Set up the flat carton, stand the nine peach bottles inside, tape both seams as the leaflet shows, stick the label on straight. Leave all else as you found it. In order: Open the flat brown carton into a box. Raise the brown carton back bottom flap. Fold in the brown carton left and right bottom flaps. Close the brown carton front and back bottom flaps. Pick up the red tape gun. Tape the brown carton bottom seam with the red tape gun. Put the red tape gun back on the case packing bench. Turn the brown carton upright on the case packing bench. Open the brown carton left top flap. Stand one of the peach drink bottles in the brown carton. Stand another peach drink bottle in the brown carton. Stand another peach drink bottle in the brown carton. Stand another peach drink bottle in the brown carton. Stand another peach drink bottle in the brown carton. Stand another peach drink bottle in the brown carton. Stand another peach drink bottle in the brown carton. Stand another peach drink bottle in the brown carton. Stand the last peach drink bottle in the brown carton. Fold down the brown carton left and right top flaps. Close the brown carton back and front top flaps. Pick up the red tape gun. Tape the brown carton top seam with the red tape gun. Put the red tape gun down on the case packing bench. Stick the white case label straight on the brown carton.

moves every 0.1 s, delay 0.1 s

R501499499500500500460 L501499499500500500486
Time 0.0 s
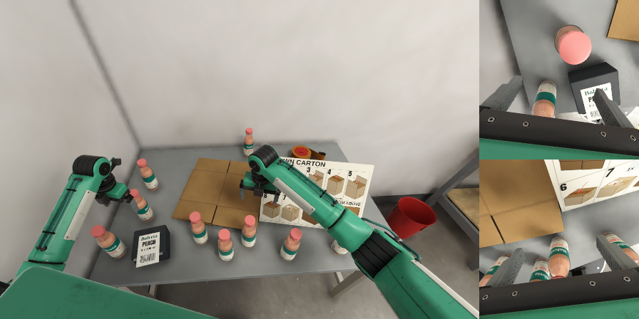C545 R520664362501600499597499477110e584624296 L393668357500600499597500477110e383639268 E513544

R506485498500493500460 L514489500501497500500e494495505
R515463496500483500460e518481510 L535475502503492499500e486486511
R530457494500477500478e537469511 L550468503504489498500e482480519
R546467491500475499500e554461507 L556469504504488497500e484478526
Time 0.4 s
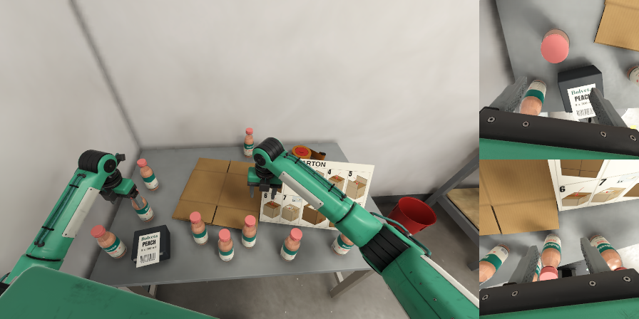C545 R524654361501600500600499494060e589621298 L403661357501600502599500485096e380637270 E513544

R492505501500504500500e489506500 L501500499500500499500
R469517504e462524498 L502500499
R482508499499506500500
hold
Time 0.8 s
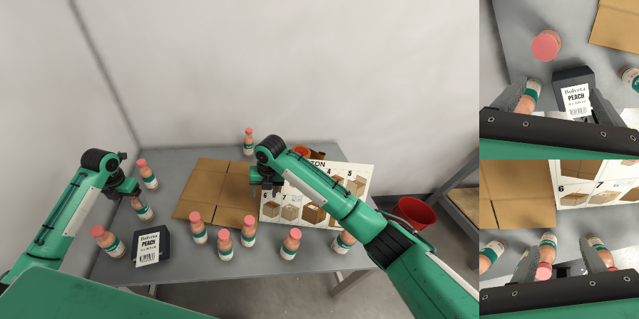C545 R524654361501600499600499496060e590619299 L403661357501600502599499485096e379636271 E513544

hold
R525489494500489500500e527485501
R548479491500478499500e550474497
R559475490500474499500e558465494
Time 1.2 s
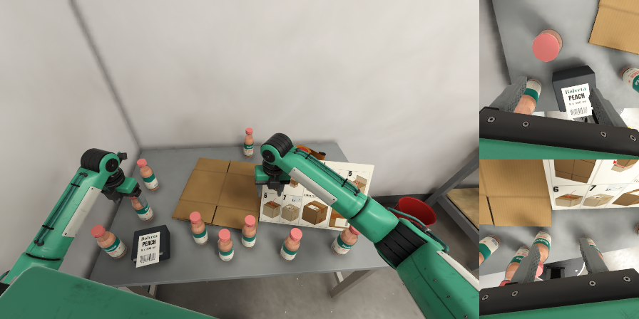C545 R528652360501600500600499502060e596616299 L404661357501600502599499485096e380636271 E513544

R559476489499474500500e554465490 L502498499
R558475490498474500500e547471485
R557475490498474499500e542476481
R557475489499474499500
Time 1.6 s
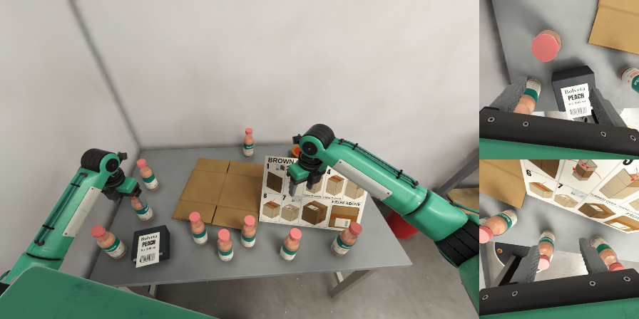C545 R556641356502600499589499545060e619603294 L404661358501600502599499485096e379636271 E513544

R557476489499474499500
R558476490499474499500
R558475490499475499500
R557476490498475499500
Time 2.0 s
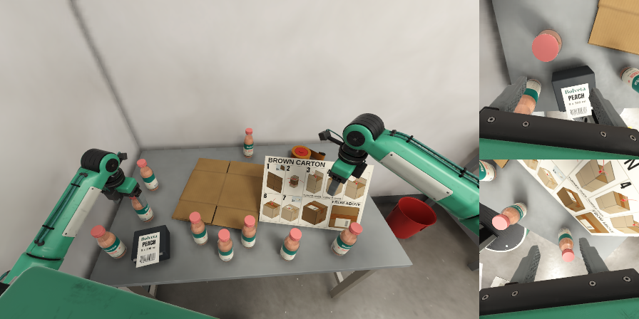C545 R581630352503600499565499576060e636593283 L403661358501600502599499485096e379636271 E513544

R552478490498476499500
R532486494499485499500
R511494497
hold
